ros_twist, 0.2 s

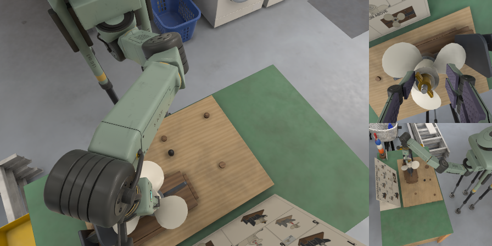R 785 -177 256, 1 -2 -100, -40 -92 1, 52. Base. Camera 863 -102 736, -37 20 -91, 51 86 -2

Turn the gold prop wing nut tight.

twist: {linear: {x: 0.000, y: -0.007, z: -0.005}, angular: {x: 0.06, y: 0.05, z: 0.17}}
gripper: {position: 0.052}
cmd_vel: {linear: {x: 0.000, y: 0.000}, angular: {z: 0.00}}
